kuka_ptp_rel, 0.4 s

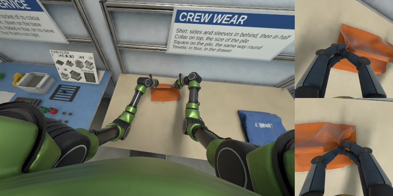R joints 7 23 80 41 -91 73, 677 -214 901, 38 0 -93, 11 -99 5, 0, tips 0 -11 145, 12 3 146, -12 1 146. L joints -18 15 89 29 -61 113, 650 6 912, 42 0 -91, 28 -95 13, 0, tips 0 -4 142, 12 -4 147, -12 4 142. Torso joints 665. Base. Head 6 60. Camera 101 6 1654, 49 5 -87, 10 -100 0

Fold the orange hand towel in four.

R: PTP_REL {A1 0.11, A2 0.23, A3 -3.53, A4 -0.95, A5 -2.27, A6 1.50}
L: PTP_REL {A1 -0.85, A2 -2.58, A3 -0.24, A4 0.23, A5 0.24, A6 2.12}
